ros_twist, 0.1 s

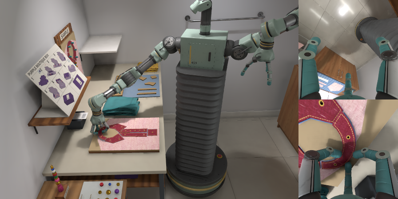R 504 -589 32, 7 -5 -100, 27 -96 7, 30, tips 0 -26 133, 19 10 132, -19 11 132. L 308 330 481, 0 0 -100, 0 -100 0, 142, tips 0 82 147, 71 -41 147, -71 -41 147. Base. Camera 1513 193 1073, -78 -31 -55, -34 94 -5

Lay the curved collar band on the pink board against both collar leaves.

right_twist: {linear: {x: -0.011, y: -0.002, z: -0.020}, angular: {x: 0.07, y: 0.12, z: -0.26}}
right_gripper: {position: 0.015}
right_thumb: {thumb_x: 0.000, thumb_y: 0.000, thumb_z: 0.000}
right_index: {index_x: 0.000, index_y: 0.000, index_z: 0.000}
right_middle: {middle_x: 0.000, middle_y: 0.000, middle_z: 0.000}
left_twist: {linear: {x: 0.000, y: 0.000, z: 0.000}, angular: {x: 0.00, y: 0.00, z: 0.00}}
left_gripper: {position: 0.142}
left_thumb: {thumb_x: 0.000, thumb_y: 0.000, thumb_z: 0.000}
left_index: {index_x: 0.000, index_y: 0.000, index_z: 0.000}
left_middle: {middle_x: 0.000, middle_y: 0.000, middle_z: 0.000}
cmd_vel: {linear: {x: 0.000, y: 0.000}, angular: {z: 0.00}}
